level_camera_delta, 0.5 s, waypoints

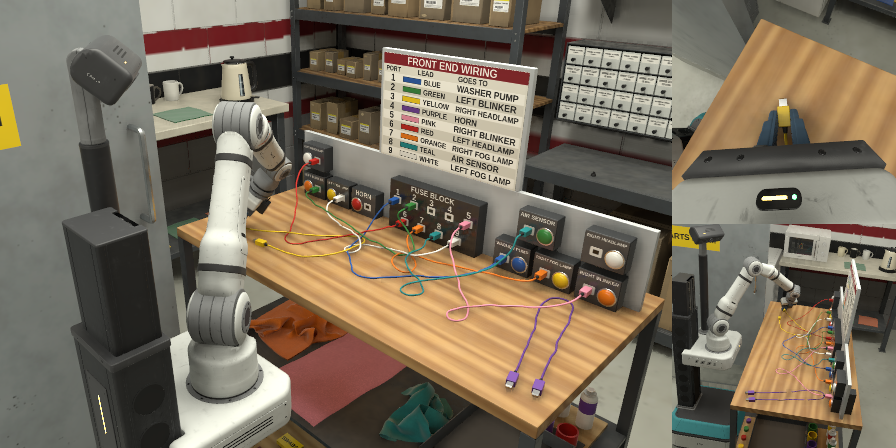R -283 726 1618, -54 83 13, 24 0 97, 17. Base. Camera 748, 0 41 91, 100 0 0

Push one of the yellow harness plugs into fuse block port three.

R511461497500512500483 B500500500
